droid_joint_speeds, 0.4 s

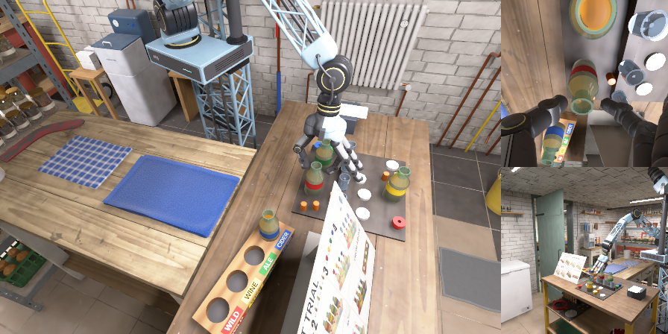R joints -73 48 15 89 -36 43 1, 207 759 139, 23 7 -97, -33 95 -1, 50, tips 0 -38 176, 30 121 160, 0 36 178, -30 121 160. Torso joints 647. Base. Camera 742 1009 776, -47 -48 -74, -65 76 -8

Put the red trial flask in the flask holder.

[-0.01, 0.01, -0.01, 0.00, -0.01, -0.01, 0.01, 0.68, 0.000, 0.003, 0.000, 0.000, 0.000, 0.000, 0.000, 0.000, 0.000, 0.000, 0.000, 0.000, 0.000, 0.000, 0.000, 0.000]
